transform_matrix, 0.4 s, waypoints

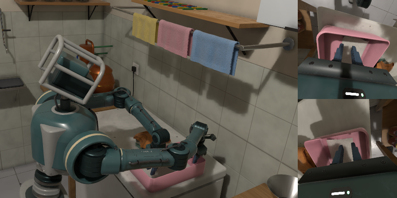R 636 -89 71, 15 23 -96, 2 -97 -23, 25. L 396 -77 71, -1 24 -97, 0 97 24, 25. Base. Camera -287 -1049 927, 51 77 -39, 85 -52 8
right matrix: 0.988 0.018 0.151 0.636 -0.018 -0.972 0.234 -0.089 0.151 -0.234 -0.961 0.071; gripper: 0.025
left matrix: -1.000 0.003 -0.007 0.396 0.001 0.971 0.238 -0.077 0.007 0.238 -0.971 0.071; gripper: 0.025
base: 0.000 0.000 0.000

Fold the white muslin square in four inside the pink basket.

right matrix: 0.989 0.017 0.150 0.636 -0.018 -0.972 0.233 -0.093 0.150 -0.233 -0.961 0.104; gripper: 0.031
left matrix: -1.000 0.003 -0.008 0.396 0.001 0.971 0.239 -0.080 0.008 0.239 -0.971 0.103; gripper: 0.031
